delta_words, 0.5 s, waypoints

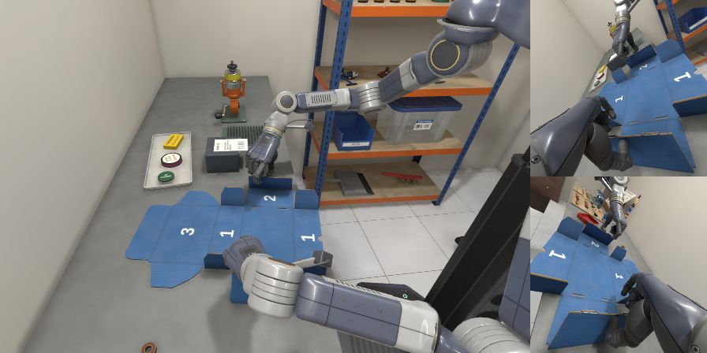R 0 550 686, -9 98 -18, -47 -20 -86, 26, tips 18 19 106, 16 77 108, 6 44 74, -10 40 66, -21 39 60. L -24 552 379, -7 98 19, 37 20 -91, 27, tips 19 -18 106, 16 -77 107, 6 -44 74, -10 -40 66, -22 -39 59. Base. Camera 616, 1 61 79, 100 -1 0

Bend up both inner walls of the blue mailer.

R left 2 down 43 near 28 tipaway 0 open 3t500498500i500500500m500500500r500500500l500500499 L right 2 down 43 away 30 tipaway 0 open 2t499503501i500500500m500500500r500499500l500500500 B500500500
